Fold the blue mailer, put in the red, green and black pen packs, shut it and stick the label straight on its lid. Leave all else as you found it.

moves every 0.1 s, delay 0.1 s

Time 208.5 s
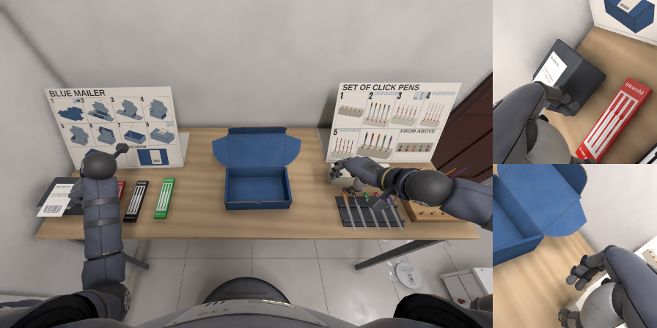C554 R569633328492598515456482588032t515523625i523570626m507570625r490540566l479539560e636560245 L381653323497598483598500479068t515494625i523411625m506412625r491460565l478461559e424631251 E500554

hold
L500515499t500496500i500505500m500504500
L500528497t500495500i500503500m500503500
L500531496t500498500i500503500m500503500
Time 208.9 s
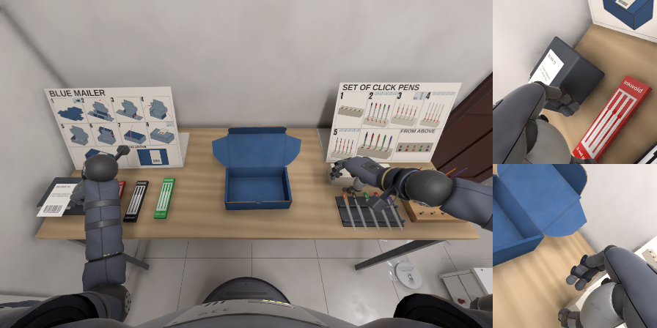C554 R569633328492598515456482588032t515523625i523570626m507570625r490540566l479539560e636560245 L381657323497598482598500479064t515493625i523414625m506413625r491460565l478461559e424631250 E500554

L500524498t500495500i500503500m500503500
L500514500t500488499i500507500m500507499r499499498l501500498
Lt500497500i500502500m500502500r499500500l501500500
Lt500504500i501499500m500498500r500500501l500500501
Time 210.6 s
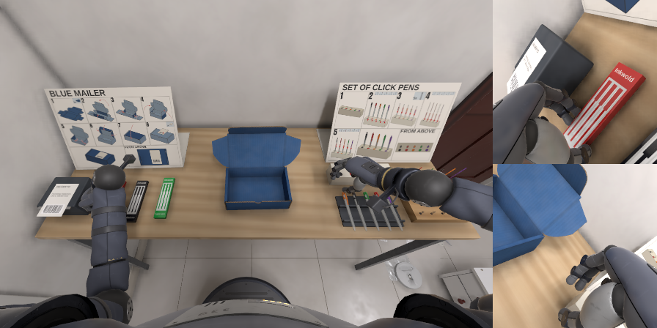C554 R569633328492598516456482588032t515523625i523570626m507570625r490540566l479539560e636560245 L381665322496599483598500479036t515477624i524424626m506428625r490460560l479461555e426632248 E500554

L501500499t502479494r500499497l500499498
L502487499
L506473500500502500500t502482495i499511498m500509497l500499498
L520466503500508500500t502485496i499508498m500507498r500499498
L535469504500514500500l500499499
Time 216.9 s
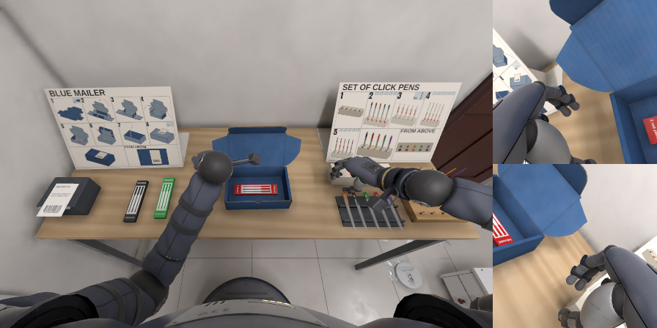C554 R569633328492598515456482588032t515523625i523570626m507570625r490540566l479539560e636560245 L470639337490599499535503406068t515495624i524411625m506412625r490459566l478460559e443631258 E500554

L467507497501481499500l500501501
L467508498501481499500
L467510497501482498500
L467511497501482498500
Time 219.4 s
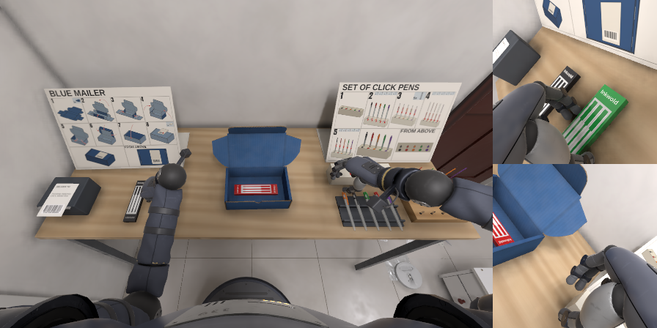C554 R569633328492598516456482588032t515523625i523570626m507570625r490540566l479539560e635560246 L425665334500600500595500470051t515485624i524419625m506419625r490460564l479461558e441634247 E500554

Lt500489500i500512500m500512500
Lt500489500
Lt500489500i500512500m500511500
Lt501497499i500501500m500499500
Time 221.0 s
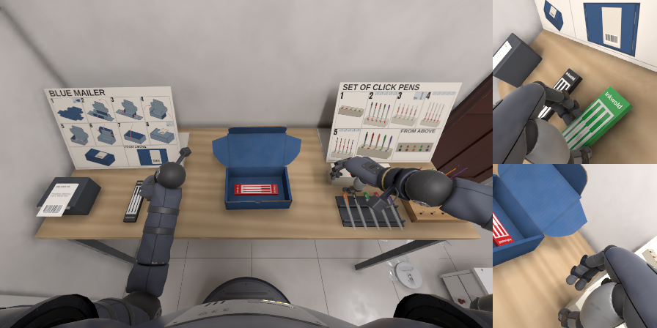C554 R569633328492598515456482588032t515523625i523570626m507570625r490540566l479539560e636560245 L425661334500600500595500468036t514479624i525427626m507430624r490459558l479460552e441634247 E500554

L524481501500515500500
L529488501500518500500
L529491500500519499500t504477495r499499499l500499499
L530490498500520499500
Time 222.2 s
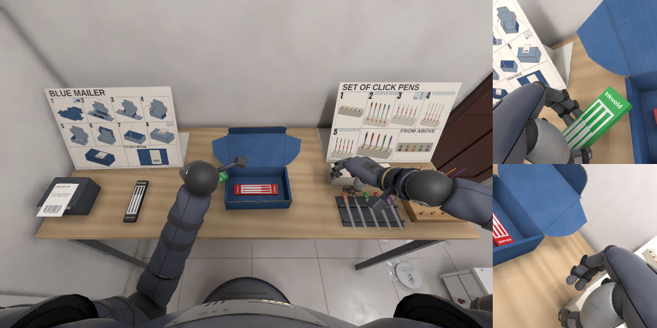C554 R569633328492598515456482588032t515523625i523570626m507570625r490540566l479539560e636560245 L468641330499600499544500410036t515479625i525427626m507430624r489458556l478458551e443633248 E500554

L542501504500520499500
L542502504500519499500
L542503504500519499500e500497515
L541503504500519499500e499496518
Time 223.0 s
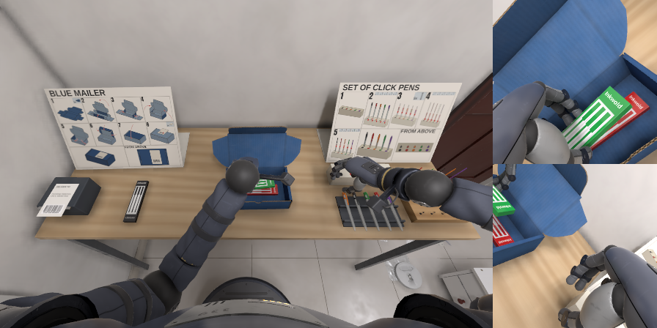C554 R569634328492598515456482588032t515523625i523570626m507570625r490540566l479539560e636560245 L504643334500600499488499401036t515479625i525427626m507430624r489458556l478458551e451631257 E500554

Le506499498
L499500500
hold
hold
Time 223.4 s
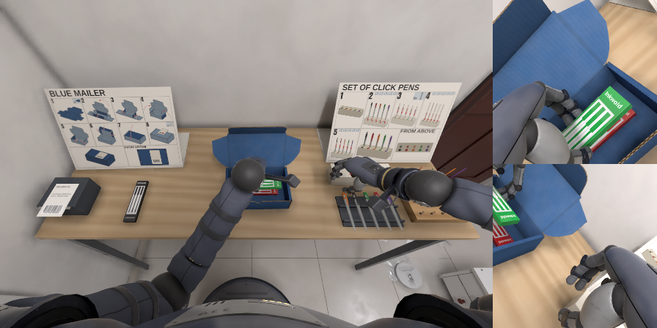C554 R569633328492598516456482588032t515523625i523570626m507570625r490540566l479539560e636560245 L507644334500600499483499402036t515479625i525427626m507430624r489458556l478458551e456631256 E500554

hold
hold
L500499499
L500499499
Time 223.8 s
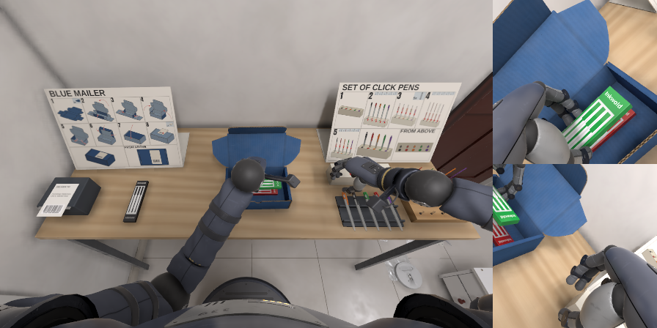C554 R569634328492598515456482588032t515523625i523570626m507570625r490540566l479539560e635560245 L507644334500600499483500402036t515479625i525427626m507430624r489458556l478458551e455631256 E500554

Lt505477494m499508498r500499500
hold
hold
L501515510503501501500
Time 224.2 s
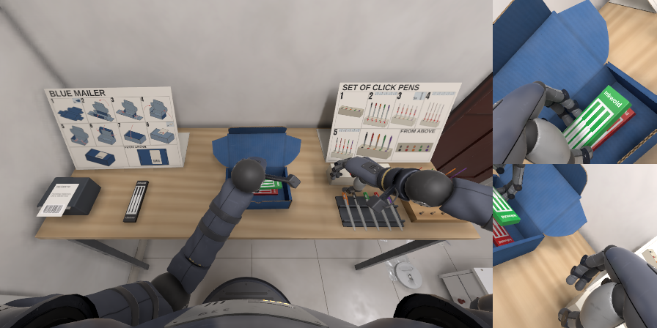C554 R569634328492598515456482588032t515523625i523570626m507570625r490540566l479539560e636560245 L507643334500600499483500401036t516479625i524427626m506431625r490457556l478458551e456631256 E500554

L502531518505502501500
L501537515504502500500
L500533507t502477494i498515497e488502498
L500525501e490502498
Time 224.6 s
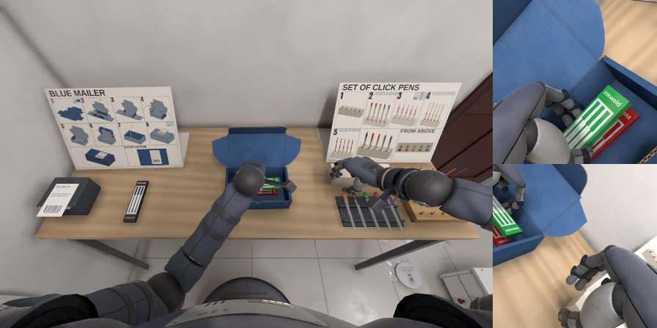C555 R569634328492598515456482588032t515523625i523570626m507570625r490540566l479539560e636560245 L508655339500600504481504402036t516479625i524427626m506431625r490457556l478458551e453631255 E500554

L500516500t501482496i498511498m500506498e494501499
L500508500t501494499i499504499m500502499
Lt501501500i500499500m500499500
Lt501502500i501498500m500498500
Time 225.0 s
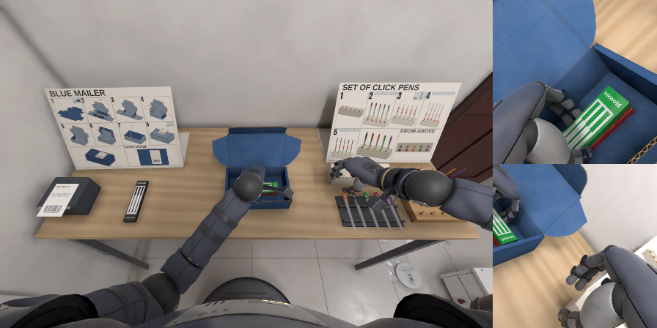C554 R569633328492598516456482588032t515523625i523570626m507570625r490540566l479539560e636560245 L508661340500600504481504402037t516480625i524426626m506430625r490457556l478458551e450632255 E500554

Lt501503500i501497500m500497500
Lt501504500i500496500m500496500
Lt500503500m500495500r500502503l500502504
Lt499501500i499499500r500501503l500501503
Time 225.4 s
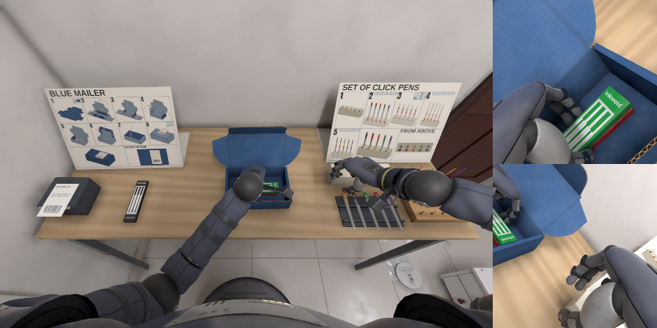C554 R569634328492598516456482588032t515523625i523570626m507570625r490540566l479539560e636560245 L508661340500600505481504402045t517484625i525422626m506426625r490457556l478458551e450632255 E500554

Lr500502506l501502506
Lt499499500i500501500l501500503
Lm500499501l500500503
Lr500500502l500500502
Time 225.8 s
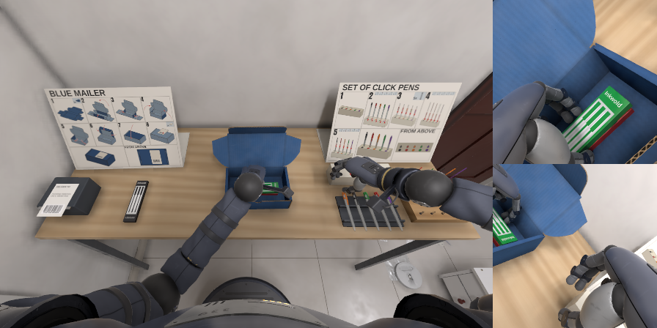C554 R569634328492598516456482588032t515523625i523570626m507570625r490540566l479539560e636560245 L508661340500600505481504402047t516484625i524422626m506423625r490459562l478460557e450632255 E500554

Lm500499501r500500502
L499497500r500500502
L499479500r500500502l501500501e506499502
L498460499500499500500t500503500i500497500m500497500
L489455494500495500500e500498508
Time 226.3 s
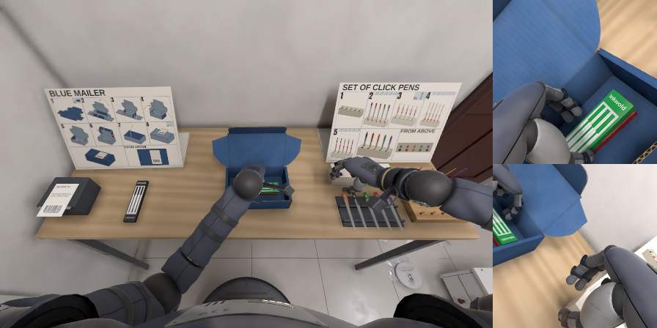C554 R569634328492598515456482588032t515523625i523570626m507570625r490540566l479539560e636560245 L508655340500600505481505402047t515484625i524422626m506422626r490459565l478460558e451632255 E500554

L477462488500490500500r500501501l500501501e486500508
L467472482500486500500e475501504
L460481479499484500500t500503500i500497500m500497500e476502495
L456487480499483500500t500505500i500495500m500495500
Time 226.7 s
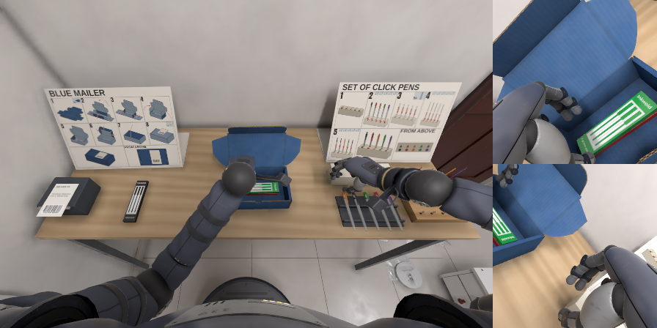C554 R569633328492598516456482588032t515523625i523570626m507570625r490540566l479539560e636560245 L497640334500600505496505400052t515487625i524419626m506419626r490460566l478461560e446631258 E500554

L455490482499482500500
L454492484499481500500
L453494487499482500500
L452496489499482500500t500501500
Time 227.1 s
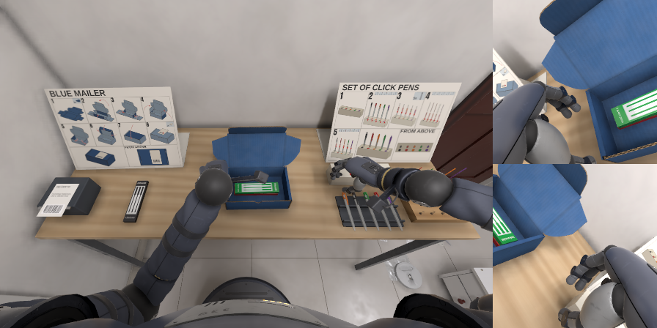C554 R569634328492598516456482588032t515523625i523570626m507570625r490540566l479539560e635560245 L478636327500600504522504403062t515491625i524415626m506415626r490460566l478461560e439633251 E500554

L451497489499482500500
L452497489499482500500
L452496489499482501500
L453496490499482501500
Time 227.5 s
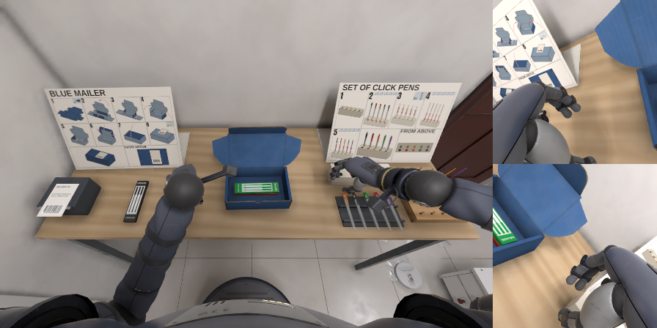C554 R569634328492598515456482588032t515523625i523570626m507570625r490540566l479539560e636560245 L458634322500600503547503412062t515492625i524415626m506415626r490460566l478461560e433633245 E500554

L456497491499484500500
L472498494500490500500
L490499498500496501500
hold
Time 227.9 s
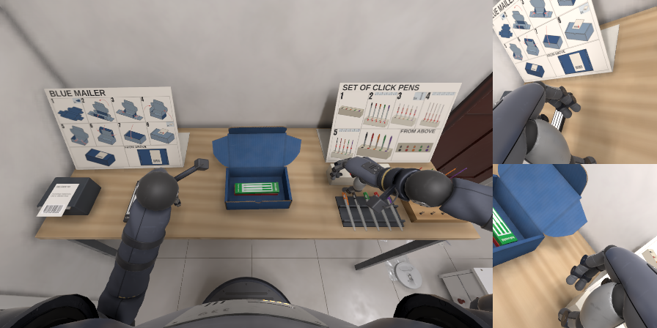C554 R569634328492598516456482588032t515523625i523570626m507570625r490540566l479539560e636560245 L443633319499600503562502422062t515492625i524415626m506415626r490460566l478461560e429633241 E500554

hold
hold
hold
hold
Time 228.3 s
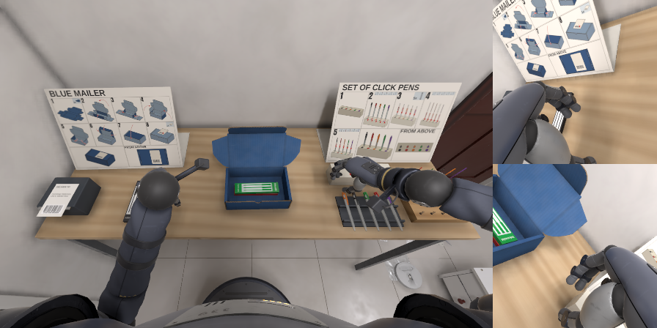C554 R569634328492598515456482588032t515523625i523570626m507570625r490540566l479539560e636560245 L443633319499600502563503422062t515492625i524415626m506415626r490460566l478461560e429633241 E500554

L498499501501500501500
L496499502502499502500
L493499504503499504500
L490498506504499506500e497500498
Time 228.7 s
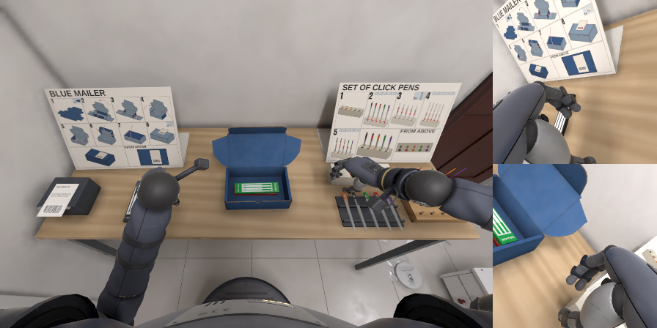C554 R569634328492598515456482588032t515523625i523570626m507570625r490540566l479539560e636560245 L442633320496600504563505423062t515492625i524415626m506415626r490460566l478461560e428633241 E500554

L488496508506499508500e496500498
L485495510507498510500e493499497
L483493511509499512500e489498497
L481491512510500514500e487498496
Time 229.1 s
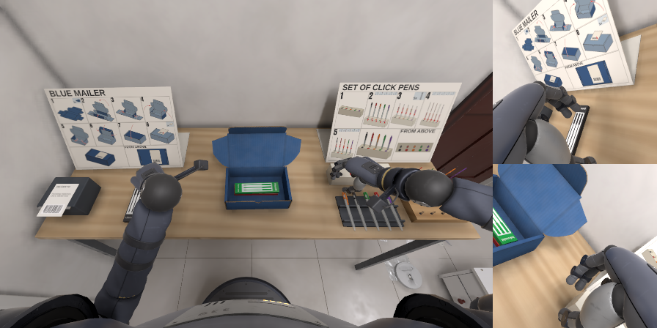C554 R569634328492598516456482588032t515523625i523570626m507570625r490540566l479539560e636560245 L436631324483598513563520425062t515492625i524415626m506415626r490460566l478461560e426633240 E500554

L481488513511500516500e486497496
L480485513512501518500e485496495
L481482513513502520500e483495494
L484479514514504522500e482495495
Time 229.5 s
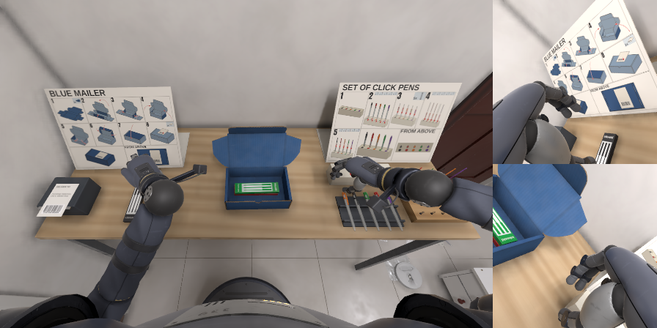C554 R569633328492598516456482588032t515523625i523570626m507570625r490540566l479539560e636560245 L427625330461587529554547430062t515492625i524415626m506415626r490460566l478461560e420631239 E500554

L488475514514506524500e481494495
L493473513514508527500e480493494
L499471512515510529500e478491494
L507472510514512530500e477491494
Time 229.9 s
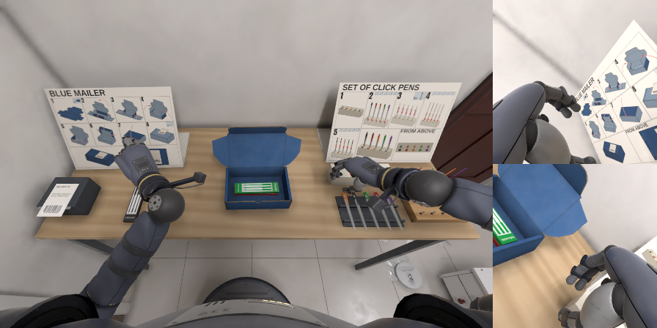C554 R569633328492598515456482588032t515523625i523570626m507570625r490540566l479539560e636560245 L421613337437560549524576439062t515492625i524415626m506415626r490460566l478461560e412629237 E500554

L516473509514515531500e478490495
L526475508513519532500e478489495
L536480506512522532500e478488495
L545487504511526531500e480488497
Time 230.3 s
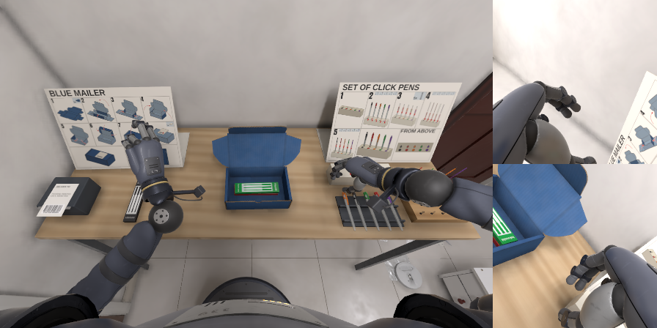C554 R569633328492598515456482588032t515523625i523570626m507570625r490540566l479539560e636560245 L430600341434516573473586456062t515492625i524415626m506415626r490460566l478461560e403625235 E500554

L552495503509530527500e482489498
L555504501504533522500e485491500
L552512501498533517500e489493502
L546517502491531512500e493496503
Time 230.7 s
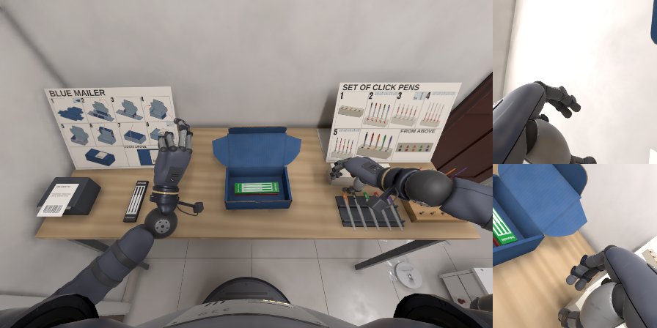C554 R569633328492598515456482588032t515523625i523570626m507570625r490540566l479539560e636560245 L453598343470489595431571486063t515492625i524415626m506415626r490460566l478461560e396621234 E500554

L539521503485528507500e497497505
L531524503480525503500e499499506
L521527504476520501500e501501506
L512529505472514500500e502502506
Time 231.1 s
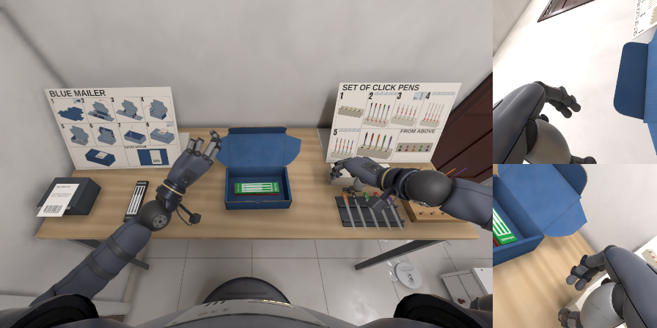C554 R569634328492598516456482588032t515523625i523570626m507570625r490540566l479539560e636560245 L470609344509511599422562500063t515492625i524415626m506415626r490460566l478461560e395620235 E500554

L503530506470508500500e503502507
L495530505469503499500e503502507
L487530505467496499500e504503506
L480529505467491499500e505503506
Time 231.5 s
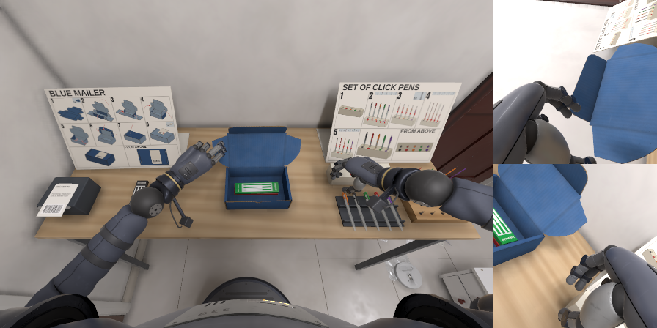C554 R569633328492598515456482588032t515523625i523570626m507570625r490540566l479539560e636560245 L471623346518552584421558481063t515492625i524415626m506415626r490460566l478461560e397621238 E500554

L473527505468485498500e505503506
L467525503470480497500e505503505
L463522502472476496500e505503504
L460518500474472495500e506503505
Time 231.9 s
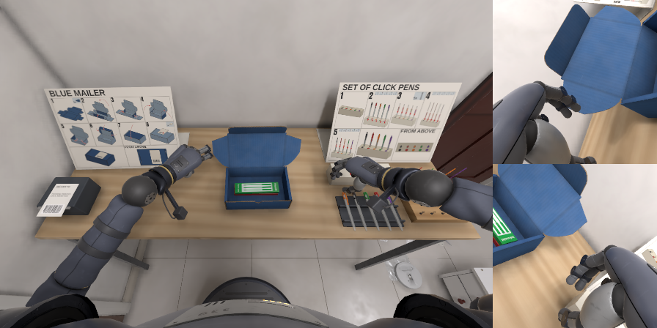C554 R569633328492598516456482588032t515523625i523570626m507570625r490540566l479539560e636560245 L458636346504584555433543439063t515492625i524415626m506415626r490460566l478461560e398622240 E500554

L458513498477469495500e505503506
L457510496480466495500e505503506
L458507494483465495500e505502506
L459504492486464495500e505502506
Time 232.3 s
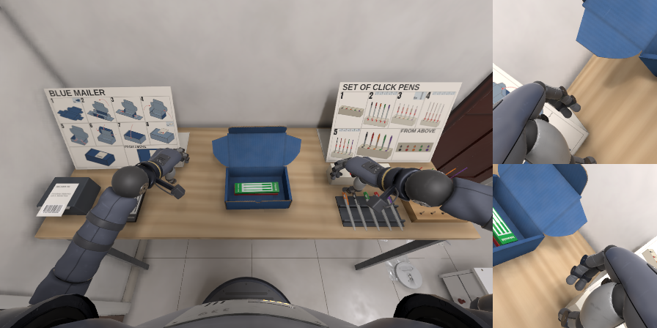C554 R569633328492598515456482588032t515523625i523570626m507570625r490540566l479539560e636560245 L440642344493597524473521406063t515492625i524415626m506415626r490460566l478461560e400623242 E500554

L460501490488463495500e505502506
L462499489491463495500e505502506
L465497488493464496500e504501506
L468496487495465497500e504501506
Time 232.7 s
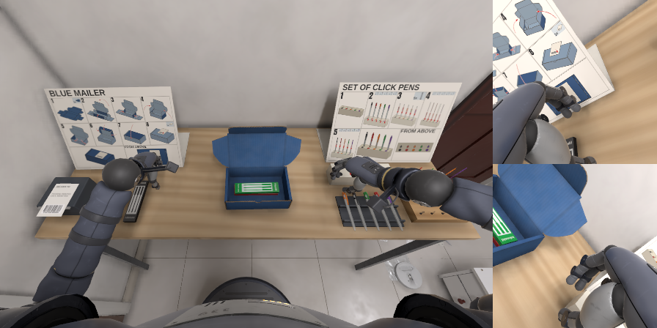C554 R569633328492598516456482588032t515523625i523570626m507570625r490540566l479539560e636560245 L423643339494600504527506404063t515492625i524415626m506415626r490460566l478461560e402624244 E500554

L471495486497467497500e503501505
L474495486498469498500e503501504
L477495486499471499500e503501504
L480495486500474499500e502501504
